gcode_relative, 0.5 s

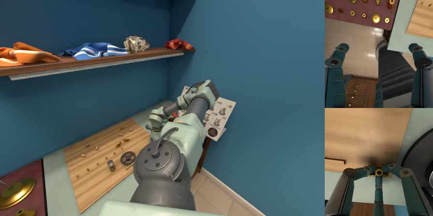R 114 -586 23, 0 0 -100, -88 -47 0, 20, tips 0 -18 146, 16 9 146, -16 9 146. L 451 -29 325, 0 0 -100, 0 -100 0, 142, tips 0 82 147, 71 -41 147, -71 -41 147. Base. Head -84 32. Camera 33 -92 635, 9 -84 -53, -99 -10 0

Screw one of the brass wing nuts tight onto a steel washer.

T1 G91 G1 X-0.4 Y-0.1 Z13.2 A0.0 B0.0 C0.0 S0.6
T1 M100 (thumb) 0.0 8.9 -3.2
T1 M100 (index) -10.3 -4.9 -4.8
T1 M100 (middle) 9.3 -5.6 -4.9
